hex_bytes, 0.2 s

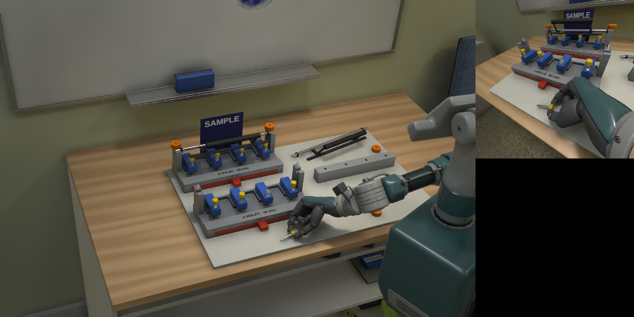R 196 1170 1257, -56 75 -36, -54 0 84, 3, tips 15 34 124, 16 60 125, 7 44 67, -10 42 60, -21 40 54. Camera 1197, 3 60 80, 100 -4 0

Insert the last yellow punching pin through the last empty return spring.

8338017C8800800800FFF8008008007FA81280C800800800800800800800800800
